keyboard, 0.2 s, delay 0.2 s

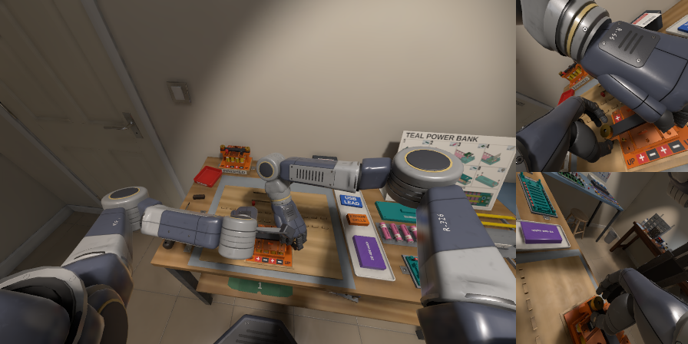R 103 516 250, 1 100 0, 45 0 -89, 31, tips 15 23 124, 24 70 126, 6 70 126, -10 40 66, -22 39 60. L -22 517 265, 0 100 0, 0 0 -100, 31, tips 14 -24 124, 24 -70 125, 6 -70 125, -10 -41 66, -21 -39 60. Base. Camera 1463, 0 69 72, 100 0 0

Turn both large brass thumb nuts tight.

R> f1 x12 thumb 0 2 0 index 0 -3 0 middle 0 -2 0 L> d1 f1 x12 thumb 0 -2 0 index 0 3 0 middle 0 2 0
